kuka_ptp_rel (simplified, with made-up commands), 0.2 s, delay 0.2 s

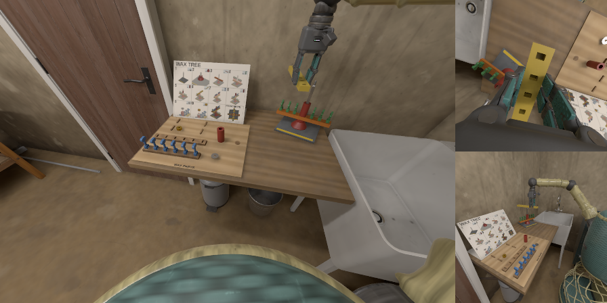R joints 149 44 45 95 -51 -90 47, 707 -311 287, 0 1 -100, 21 98 1, 34. Torso joints 465. Base. Camera 133 -5 477, 72 -4 -69, -6 -100 0

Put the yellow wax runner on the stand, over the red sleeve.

PTP_REL {A1 0.18, A2 -0.04, A3 -2.20, A4 -2.12, A5 -0.08, A6 0.39, A7 4.83}
GRIP(0.3)
